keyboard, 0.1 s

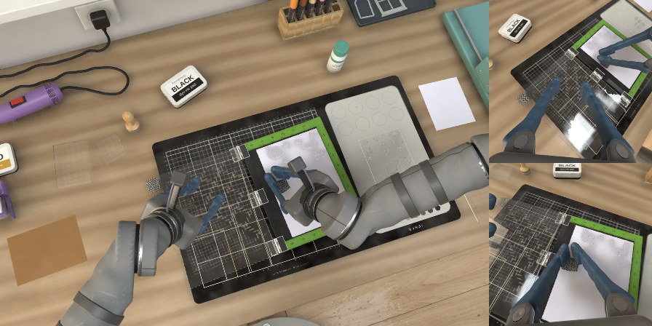R 91 974 277, -43 74 52, 67 -12 73, 4. L -56 926 224, 36 77 53, 83 0 -56, 44. Camera 1768, 3 95 30, 100 -3 0

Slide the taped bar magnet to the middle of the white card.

R> w1 k1 e4 j1 z3
